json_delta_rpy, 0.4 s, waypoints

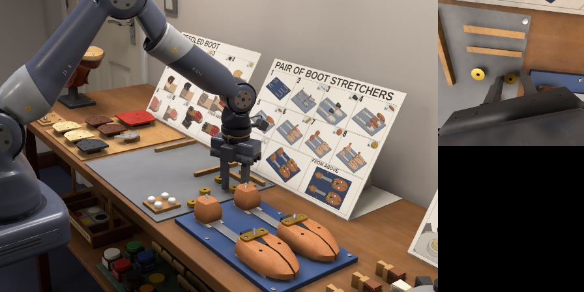R 533 -182 16, -1 0 -100, 34 -94 0, 40. Base. Camera -248 -1079 577, 59 72 -36, 78 -63 2

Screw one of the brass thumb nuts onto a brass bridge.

{"arm": {"position": {"x": 0.6, "y": 0.4, "z": -1.0}, "grip": 0.00}}
